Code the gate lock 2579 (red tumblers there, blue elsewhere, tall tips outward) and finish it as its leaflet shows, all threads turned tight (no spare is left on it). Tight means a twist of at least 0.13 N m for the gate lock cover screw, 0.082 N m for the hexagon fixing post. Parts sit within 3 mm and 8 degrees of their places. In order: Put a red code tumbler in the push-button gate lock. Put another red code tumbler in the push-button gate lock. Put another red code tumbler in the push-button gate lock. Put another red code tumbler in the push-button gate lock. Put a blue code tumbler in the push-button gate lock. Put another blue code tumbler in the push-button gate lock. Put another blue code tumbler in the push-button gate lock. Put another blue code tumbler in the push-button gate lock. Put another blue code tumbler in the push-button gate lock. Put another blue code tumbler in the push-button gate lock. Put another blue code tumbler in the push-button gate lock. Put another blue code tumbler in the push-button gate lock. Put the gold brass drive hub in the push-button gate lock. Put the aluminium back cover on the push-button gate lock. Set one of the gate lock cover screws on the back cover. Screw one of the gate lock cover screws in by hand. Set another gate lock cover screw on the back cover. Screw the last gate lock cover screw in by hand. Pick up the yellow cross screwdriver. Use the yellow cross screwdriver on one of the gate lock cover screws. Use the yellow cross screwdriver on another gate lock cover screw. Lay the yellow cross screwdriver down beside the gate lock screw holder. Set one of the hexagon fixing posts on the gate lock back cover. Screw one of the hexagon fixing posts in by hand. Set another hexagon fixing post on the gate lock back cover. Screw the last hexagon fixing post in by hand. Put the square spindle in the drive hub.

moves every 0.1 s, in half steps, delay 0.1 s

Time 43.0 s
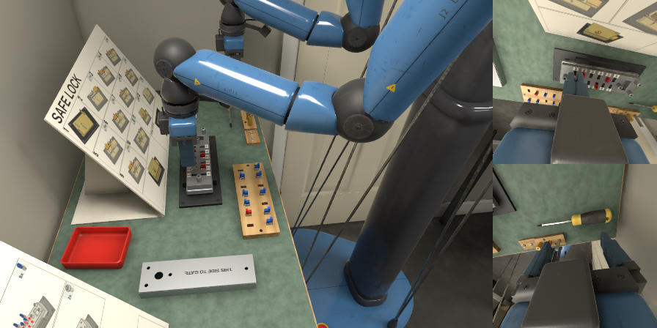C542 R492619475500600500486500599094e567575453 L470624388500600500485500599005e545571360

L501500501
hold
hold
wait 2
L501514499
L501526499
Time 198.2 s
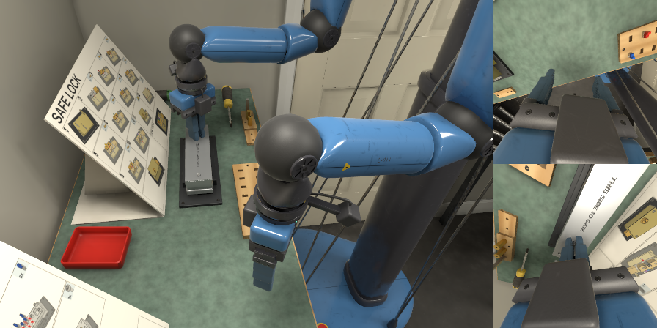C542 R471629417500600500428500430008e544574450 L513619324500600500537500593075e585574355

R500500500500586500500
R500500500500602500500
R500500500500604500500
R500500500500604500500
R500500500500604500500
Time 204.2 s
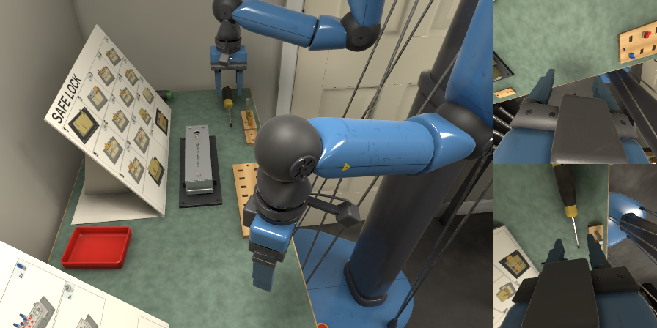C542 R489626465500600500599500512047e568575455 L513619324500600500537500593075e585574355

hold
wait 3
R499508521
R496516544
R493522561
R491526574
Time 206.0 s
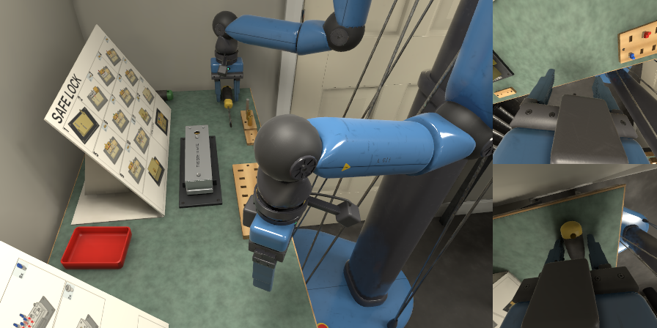C542 R487645488500600500599500511047e559576456 L513619324500600500537500593075e585574355

R500498500500500500460
R500498500500500500460
hold
hold
R500500500500500500466
hold
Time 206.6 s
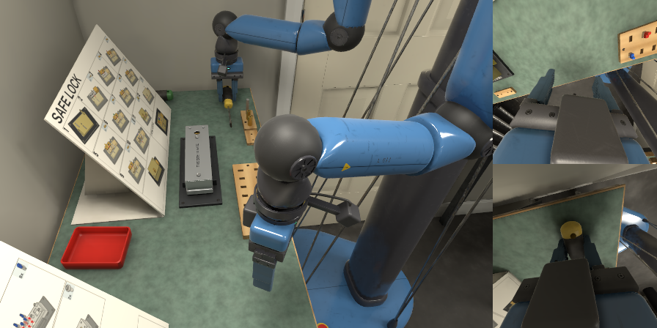C542 R487644488500600500599500511033e559576456 L513619324500600500537500593075e585574355

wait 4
R496480493499496501500
R486462483494488506500
R463460458486472511500
R445464434479456516500
R441466421475448520500
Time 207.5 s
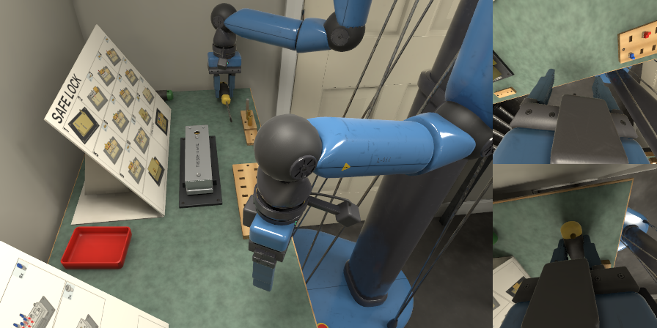C542 R481637481495600492596507526033e558576456 L513619324500600500537500593075e585574355

R445466417473446521500
R453466414475444523500
R465468411475444523500
R475468409473446524500
R483468409473446524500
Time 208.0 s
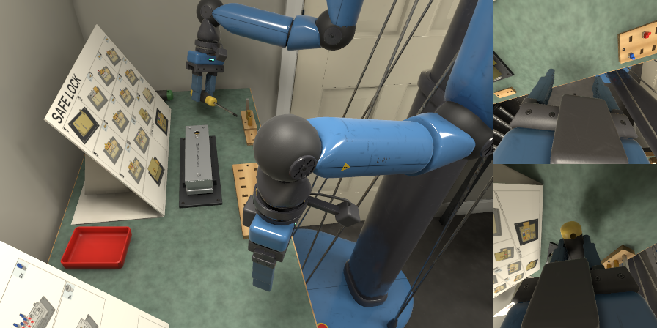C542 R468628457487592464567535566033e553575457 L513619324500600500537500593075e585574355

R489468409473446524500
R494470412473446524500
R500468412472448525500
R507468414472450528500
R511466418472450528500
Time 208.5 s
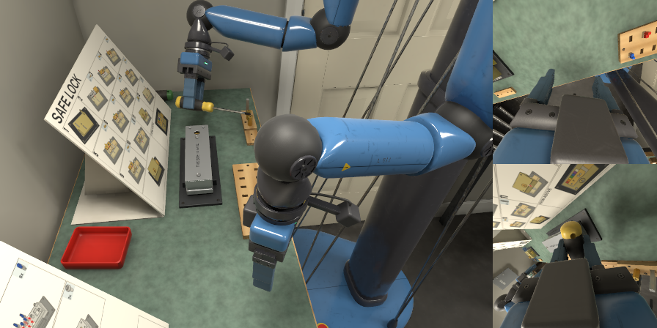C542 R467620432492577436517564575033e551575457 L513619324500600500537500593075e585574355

R516466419470452530500
R518464422470454533500
R518464428469454534500
R520462432467456535500
R521462434467460538500
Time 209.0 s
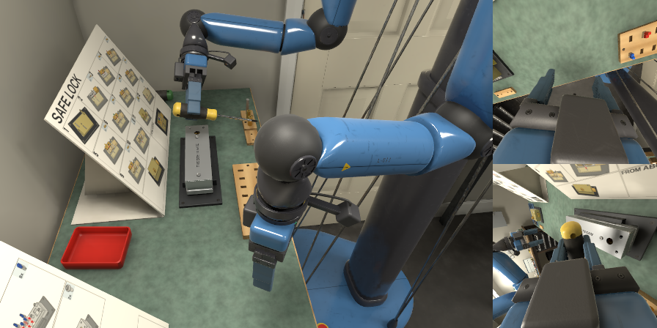C542 R471610410505555417464579550033e548575457 L513619324500600500537500593075e585574355

R521462439466464540500
R520460443465466541500
R518460448465470544500
R516460451466474545500
R510462456467476547500
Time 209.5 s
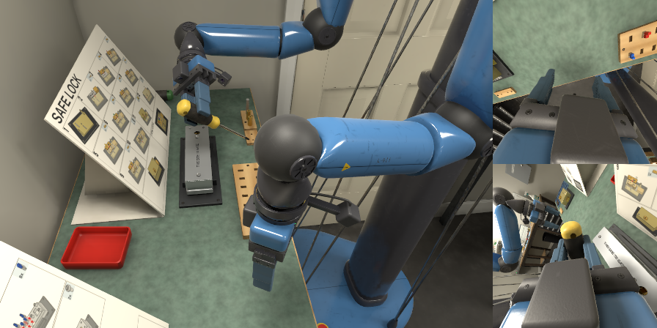C542 R477600394517531406424565507033e546575455 L513619324500600500537500593075e585574355

R504462459467480549500
R501464462467486552500
R499466465469490551500
R496470470473492547500
R494476477479494538500
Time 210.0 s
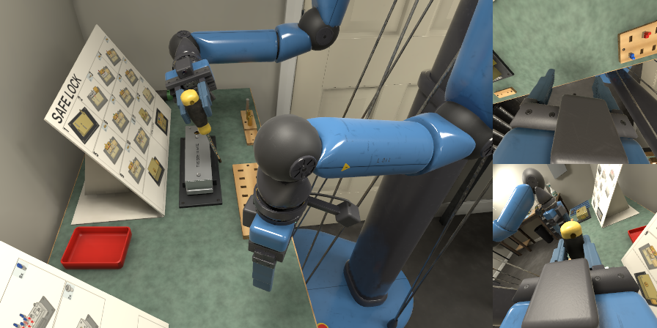C542 R478590383522511403404519480033e542574454 L513619324500600500537500593075e585574355

R496484487486498525500
R499492493494500514500
R500496497497500506500
hold
hold
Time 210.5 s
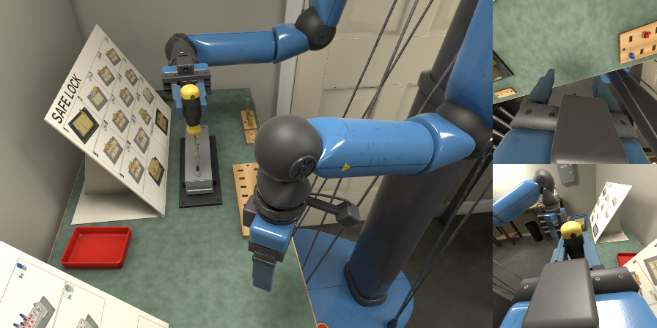C542 R477587380522506403403500477033e541574453 L513619324500600500537500593075e585574355

hold
hold
R501506499
R501514499
R501514499
R500512500
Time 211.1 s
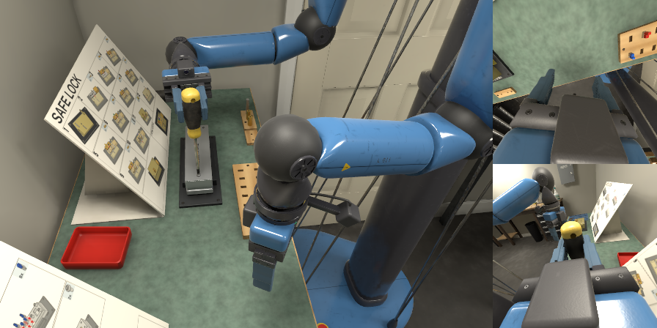C542 R477589380522506403403500477033e541574453 L513619324500600500537500593075e585574355

hold
hold
hold
R500504500500510500500
R499504499500522500500
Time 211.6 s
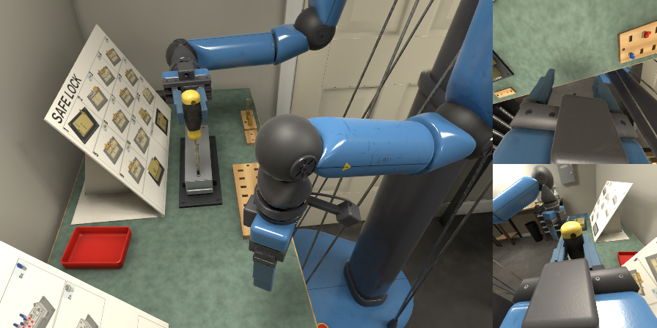C542 R477590380520506402402500480033e543574453 L513619324500600500537500593075e585574355

R499504499500526500500
R499504499500526500500
R497504500501526499500
R496504499501526499500
R494504500501526499500
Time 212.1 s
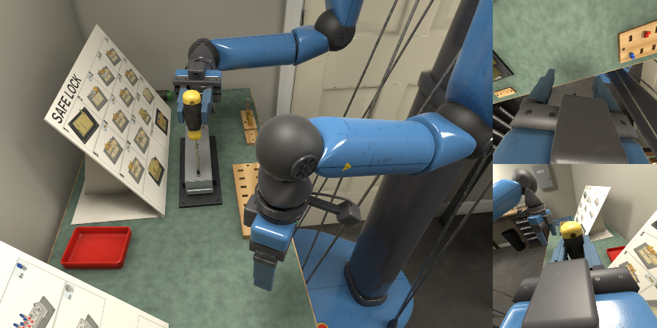C542 R476590380496506400400500504033e556576456 L513619324500600500537500593075e585574355

R496504501501526499500
R496504501500528500500
R496504501500528500500
R496504501501528499500
R496506501501526499500
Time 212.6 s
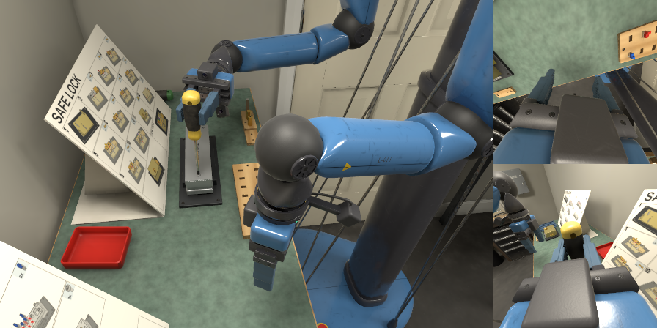C542 R475590380472505404404499528033e567575460 L513619324500600500537500593075e585574355

R497506500501526499500
R496506501501526499500
R497506503500516497500
hold
hold
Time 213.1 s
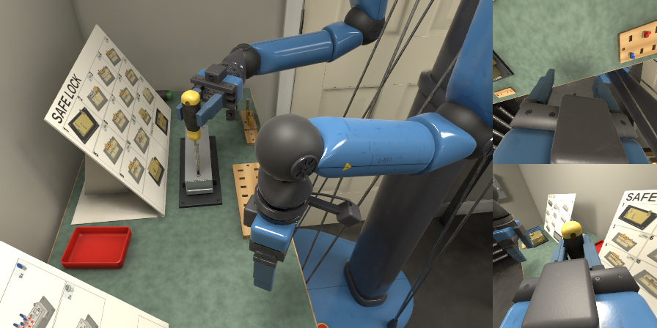C542 R475590380458505410409499542033e573574463 L513619324500600500537500593075e585574355

R501506501501504499500
hold
hold
R500492506501492499500
R500480517503482497500
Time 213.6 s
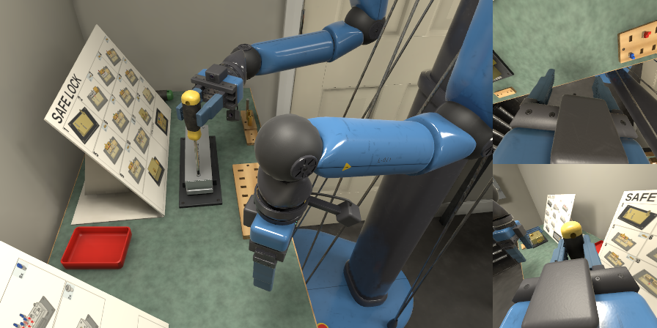C542 R475589380460505409409500540033e573574462 L513619324500600500537500593075e585575355

R496476544501480499500
R493484569500478500500
R491490585500478500500
R490496589500478500500
R489500582499480501500
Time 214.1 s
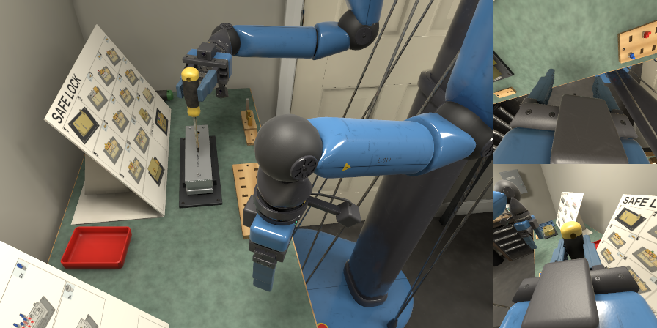C542 R473585399479506402402500521033e565575456 L513619324500600500537500593075e585574355

R490502572500482500500
R493502555500486500500
R494504540500490500500
R499504524500492500500
R501502513
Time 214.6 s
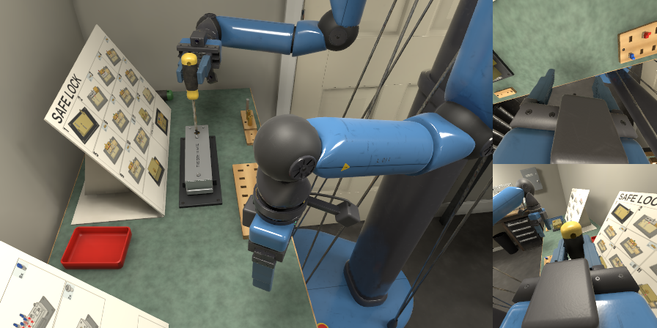C542 R471587413491506401400500509033e555576457 L513619324500600500537500593075e585574355

hold
R499500501
hold
hold
hold
R501506499
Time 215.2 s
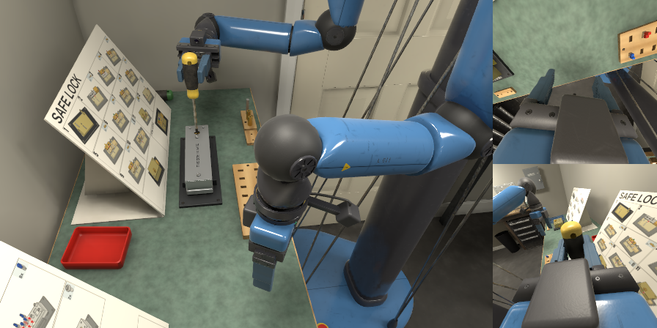C542 R471587414491506401400500509033e554576457 L513619324500600500537500593075e585574355

R500514497499500501500
R499514499
R499510501
R500508500
hold
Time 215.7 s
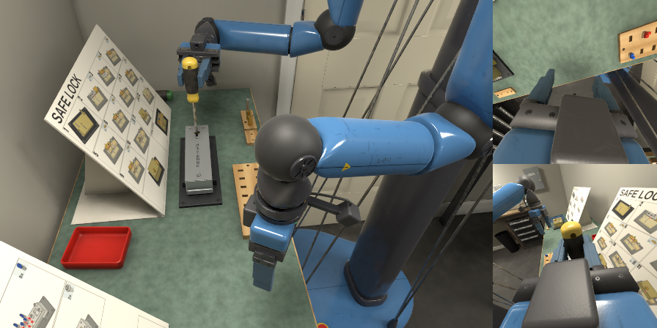C542 R471590414491506401400500509033e554575457 L513619324500600500537500593075e585574355

R500504500500500500500
hold
hold
R499504499500510500500
R497504500500522500500
R497504500500526500500
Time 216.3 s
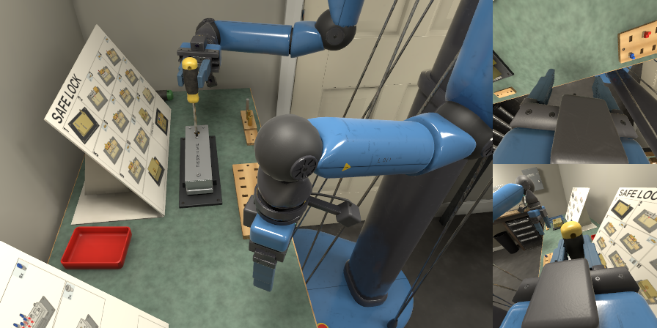C542 R471590414486505401401500514033e558576456 L513619324500600500537500593075e585574355

R497504500500526500500
R497504500501526499500
R496504499501524499500
R496504501501524499500
R496504501499526499500
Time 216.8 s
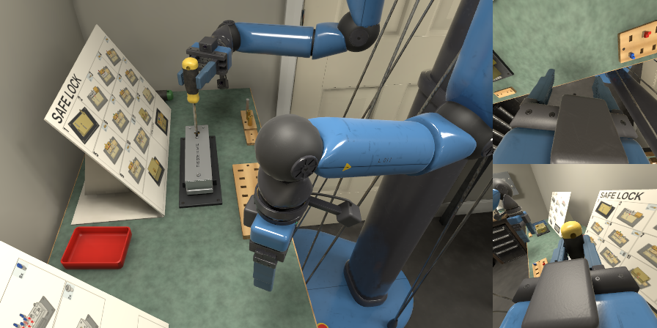C542 R470590414463506407407500537033e571575454 L513619324500600500537500593075e585574355

R496504501500528500500
R499504501500528500500
R496504501501526499500
R496504501500526497500
R497504503500528497500
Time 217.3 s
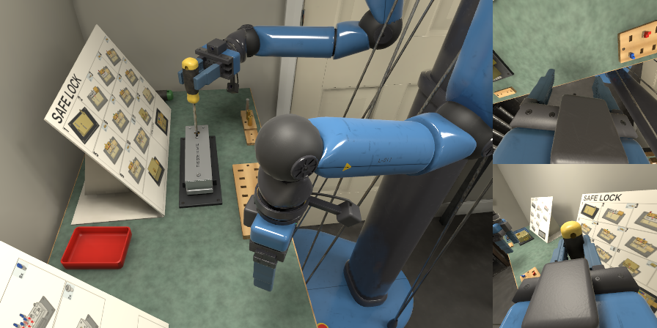C542 R469590414442505419419499558033e583572454 L513619324500600500537500593075e585574355

R497504503500526497500
R499504501500516497500
hold
hold
R500488500500494497500
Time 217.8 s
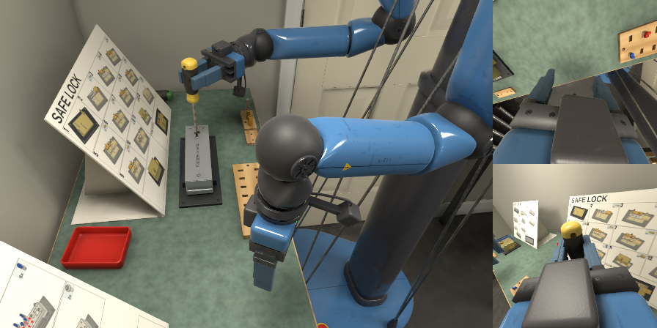C542 R469590415431505427427499569033e587570456 L513619324500600500537500593075e585574355

R499472501497488494500
R483466511487492476500
R466476520480498455500
R463500528482504445500
R469524534487508442500
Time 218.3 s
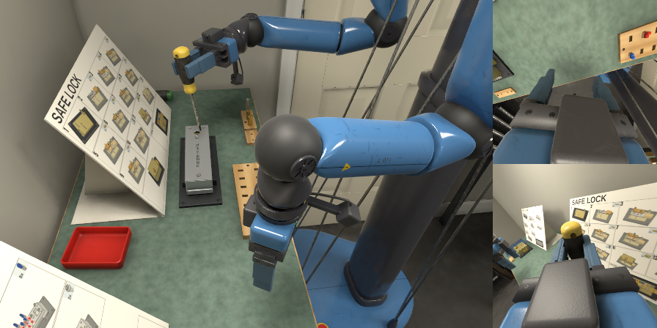C542 R464584418438513423427525564033e579573454 L513619324500600500537500593075e585574355

R475542540493514439500
R480552545497518441500
R487558552499522442500
R494560557500526443500
R497560559501532445500
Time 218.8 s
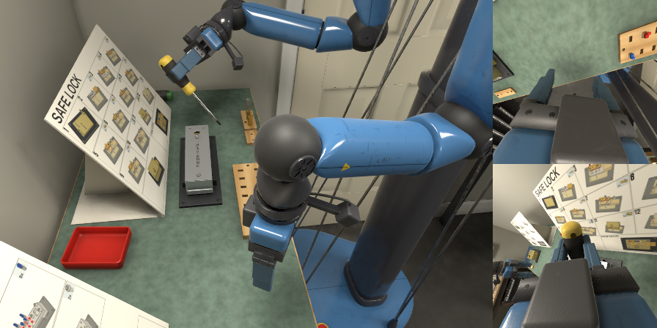C542 R458598430442544432463561570033e570575453 L513619324500600500537500593075e585574355

R501562564503534446500
R507558566503536449500
R511556568504538451500
R517556568506542452500
R521552569506544455500
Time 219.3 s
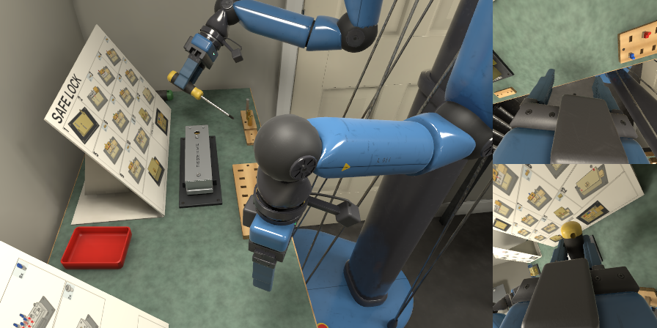C542 R460614449451573452521563575033e565575454 L513619324500600500537500593075e585574355

R528550571507544456500
R532548569509546458500
R537544568509548460500
R542540568510548462500
R548540565511548463500
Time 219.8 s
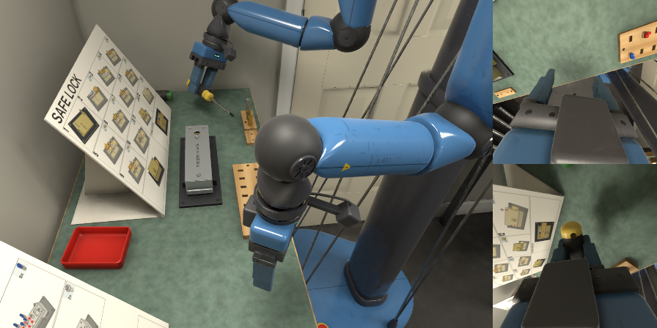C542 R469628468469592476573539556033e562575455 L513619324500600500537500593075e585574355

R552538564513548465500
R558534561514550463500
R558532555514548466500
R547536538513534476500
R531538523507520484500
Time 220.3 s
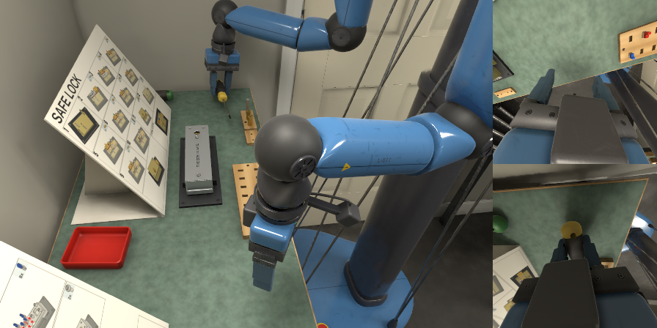C542 R484638485495600497598505518033e560576455 L513619324500600500537500593075e585574355

R516530510503510492500
R503520503501504499513
R500510500
hold
hold
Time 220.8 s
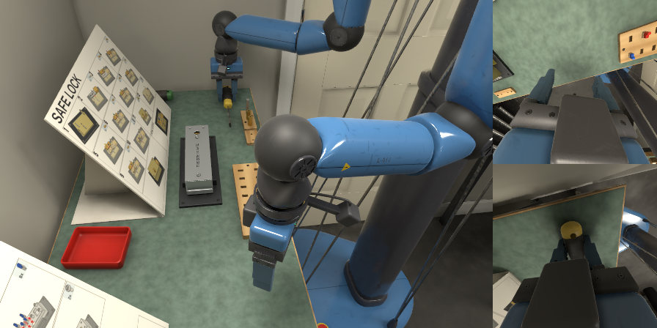C542 R486644488500600500599500511046e559576456 L513619324500600500537500593075e585574355

hold
hold
R500476500
R500450500
R500430497500498500500
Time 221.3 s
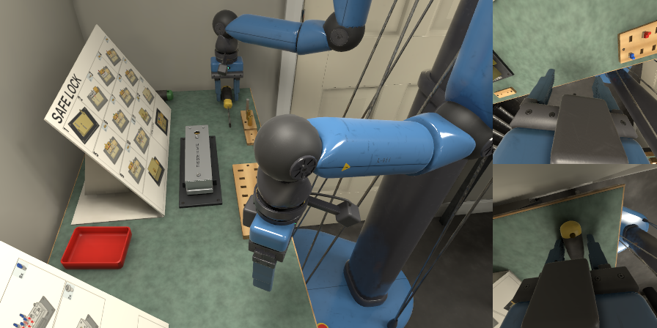C542 R486641488500600500599500511046e560576455 L513619324500600500537500593075e585574355

R503424494500492500474
R508438480500466500500
R516460465499438499500
R520482455500420500500
R523496449500412500500
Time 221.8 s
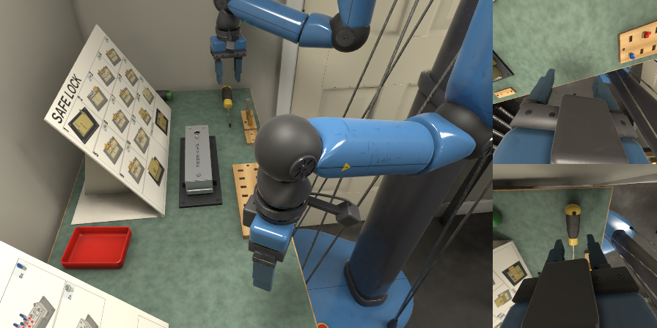C542 R489625482500600500590500544040e565575454 L513619324500600500537500593075e585574355

R524498448500408500500
R524500448500408500500
R524500448500408500500
R525500446499408499500
R525500446499408499500
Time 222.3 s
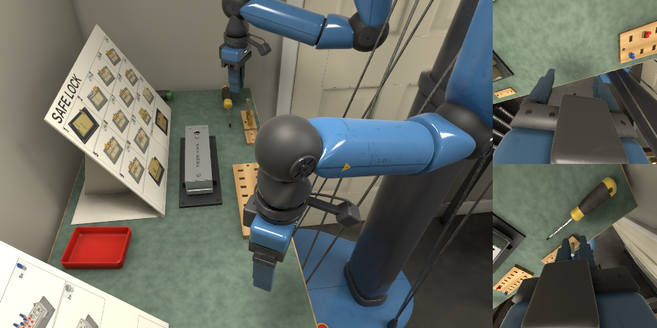C542 R496625467500600500522500598020e575574454 L513619324500600500537500593075e585574355

R524500448500408500500
R524500448500408500500
R523500449497408500500
R521504453497412500500
R517508460500420500500
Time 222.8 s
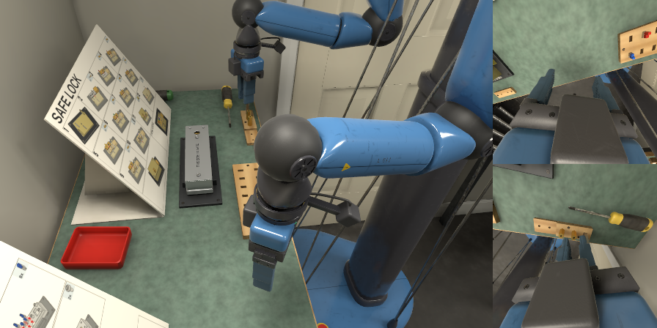C542 R503625452500600500438500578020e583572459 L513619324500600500537500593075e585574355

R511514475500434500500
R504520490499450499500
R501516499499468499500
R500508500500482500500
R500504500
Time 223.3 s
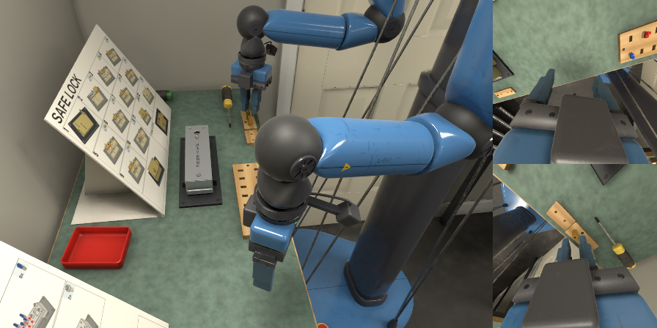C542 R505629448500600500408500539020e583572461 L513619324500600500537500593075e585574355

hold
hold
hold
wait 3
R500518500
R500534500499500501500
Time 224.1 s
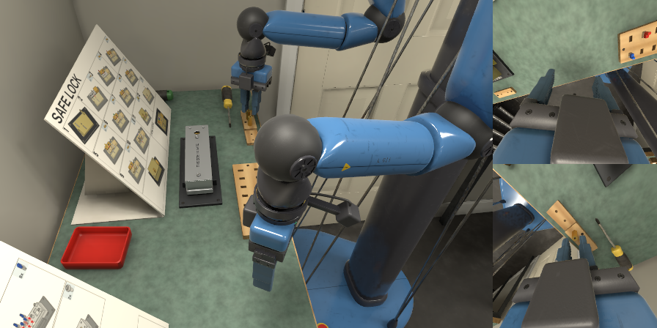C542 R505631448500600500407500537020e583572461 L513619324500600500537500593075e585574355

R500534500
R500528500
R500514500
hold
R501500499
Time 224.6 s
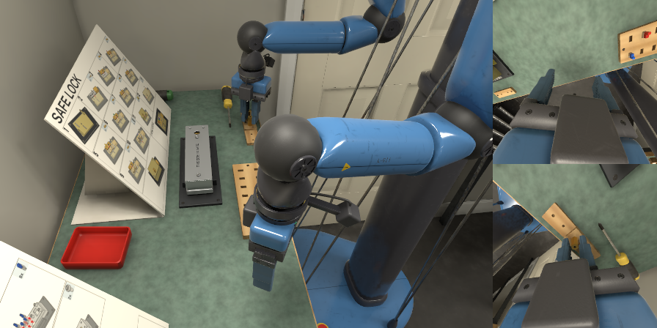C542 R504637448500600500407500537020e583572460 L513619324500600500537500593075e585574355

R501500499500500500480
R500500500
hold
hold
hold
hold
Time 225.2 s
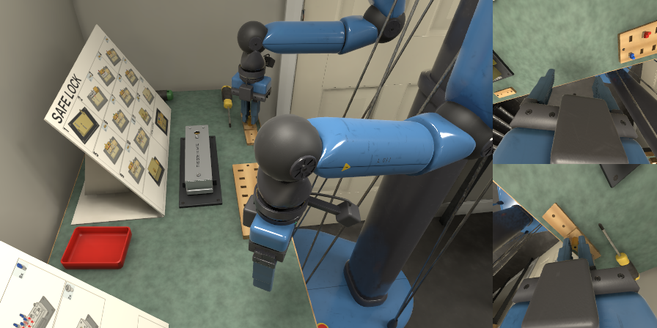C542 R505637448500600500407500537011e583572461 L513619324500600500537500593075e585574355

hold
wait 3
R500474500
R499446499500498500500
R492432494500486500500
R480434489501470499500
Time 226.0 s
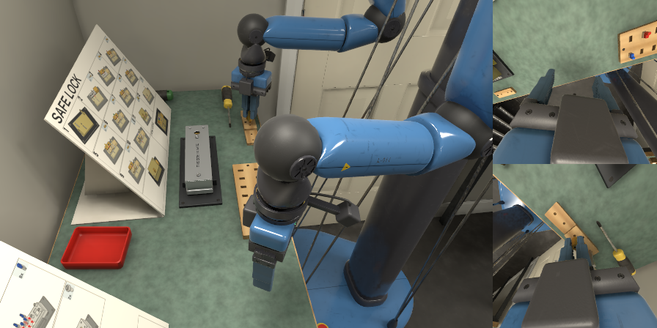C542 R504629447499600500406500535011e583572461 L513619324500600500537500593075e585574355

R462458479501444499500
R446486472500420500500
R441500469500412500500
R441500469500412500500
R441498469499410501500
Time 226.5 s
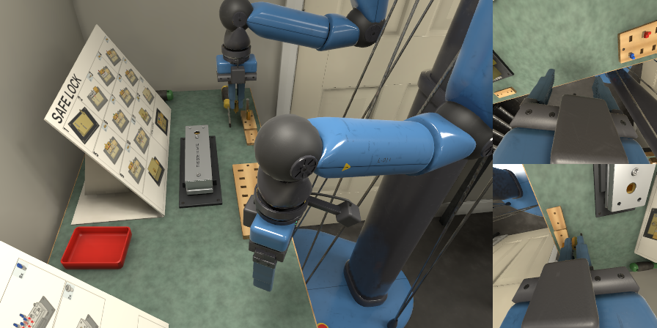C542 R492622441500600500404500470011e567575459 L513619324500600500537500593075e585574355

R442498467499410501500
R442498467500410500500
R442498467500412500500
R443500469499416501500
R449500472499422501500
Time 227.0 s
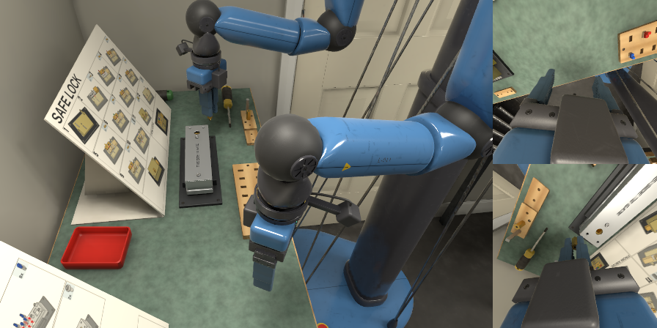C542 R475622431500600500460500408011e549575454 L513619324500600500537500593075e585574355

R458498477500436500500
R469498483501452501500
R482498490500470503500
R492498494499484501500
hold
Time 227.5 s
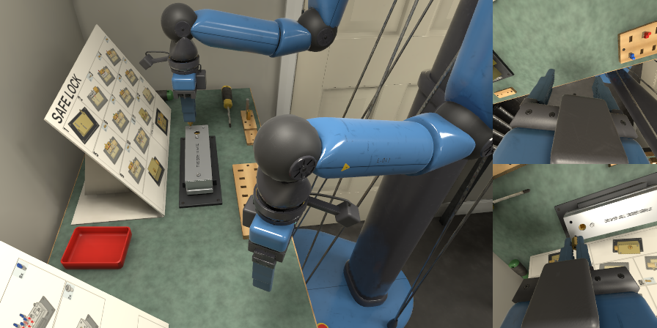C542 R466622426500600500507500400011e541574451 L513619324500600500537500593075e585574355

R500500500500498500500
hold
hold
hold
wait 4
R500506500
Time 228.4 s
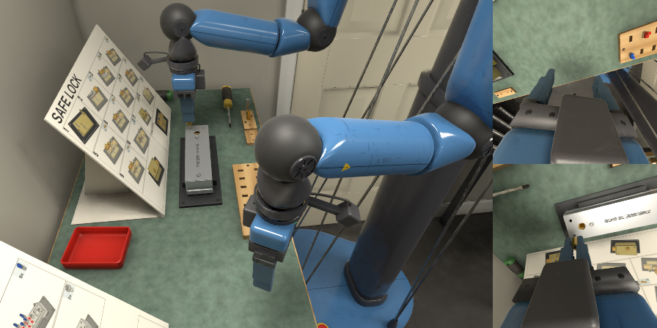C542 R466622426500600500509500400011e541574451 L513619324500600500537500593075e585574355

R501514501
R501514501
R500512500
hold
hold
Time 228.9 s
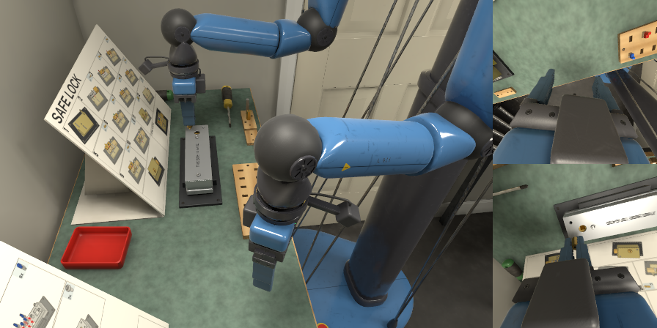C542 R466625427500600500509500400011e542574451 L513619324500600500537500593075e585574355

R500500500500544500500
R500500500500586500500
R500500500500598500500
R500500500500600500500
R500500500500602500500
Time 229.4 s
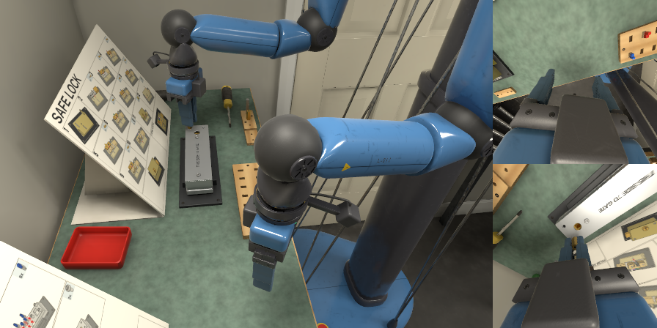C542 R466625426500600500450500414011e542574451 L513619324500600500537500593075e585574355

R500500500500602500500
R501500501500600500500
R501500501500600500500
R501500501500600500500
R501500501500600500500
